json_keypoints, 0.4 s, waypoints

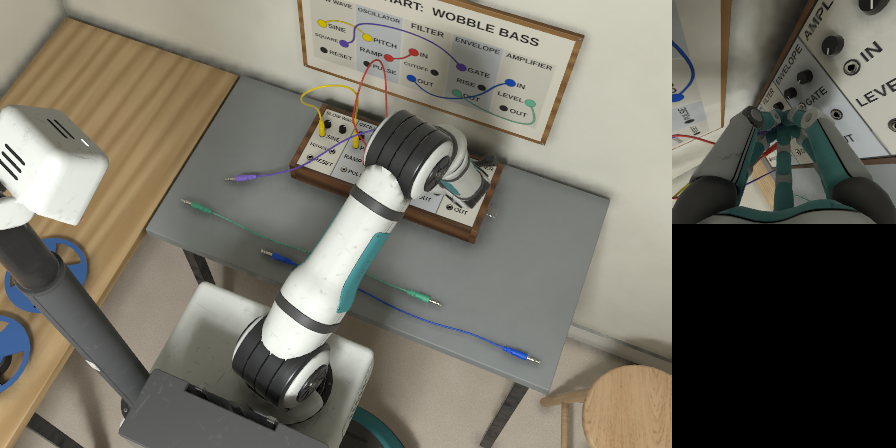R 677 -24 910, 54 45 -71, -84 36 -40, 4, tips 0 -13 147, 9 -5 146, 6 6 146, -5 7 145, -17 3 148. Base. Camera -238 -257 2347, 43 22 -88, 41 -91 -3
{"arm": {"points": [612.2, -78.6, 995.4, 686.8, -28.6, 915.0, 666.8, -19.9, 905.4], "thumb": [0.0, -12.6, 147.1], "index": [8.7, -4.7, 145.7], "middle": [5.8, 6.2, 145.6], "ring": [-5.3, 6.7, 145.2], "little": [-17.1, 3.1, 147.7]}, "base": [0.0, 0.0, 0.000]}

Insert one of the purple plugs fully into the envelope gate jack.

{"arm": {"points": [613.2, -79.7, 987.9, 686.0, -28.5, 906.8, 668.7, -21.2, 898.5], "thumb": [0.0, -1.6, 141.1], "index": [-1.4, 0.3, 138.9], "middle": [-1.2, -1.9, 139.5], "ring": [1.3, -1.7, 138.7], "little": [1.0, -0.8, 139.6]}, "base": [0.2, 0.1, 0.000]}
